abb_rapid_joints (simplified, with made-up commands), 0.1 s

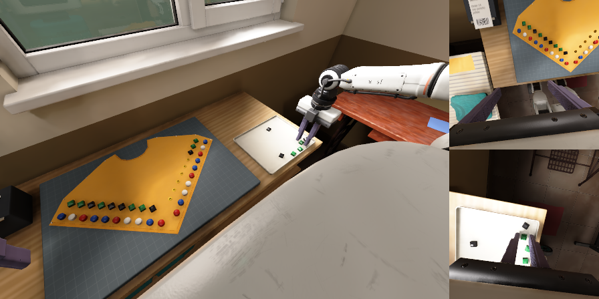R joints 56 96 -77 92 -88 69 -96, 322 -591 826, 0 0 -100, -100 -3 0, 26. L joints 104 59 -81 126 -71 102 -110, 340 230 1040, 0 0 -100, 0 -100 0, 128. Torso joints 357. Base. Camera 132 -47 1322, 52 -39 -76, -60 -80 0
T_ROB_R: MoveAbsJ [56.4,95.5,-77.2,91.9,-87.5,69.3,-95.6], v10, fine, tool0;
T_ROB_R: g_MoveTo 26.0;
T_ROB_L: MoveAbsJ [104.4,59.0,-81.2,126.0,-71.2,102.4,-110.4], v10, fine, tool0;
T_ROB_L: g_MoveTo 128.0;
Set_torso [356.8];
Set_base [0.0,0.0,0.0];

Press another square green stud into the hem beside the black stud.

T_ROB_R: MoveAbsJ [55.7,95.1,-77.7,91.4,-87.6,68.1,-95.8], v60, fine, tool0;
Set_base [-0.1,0.0,0.0];
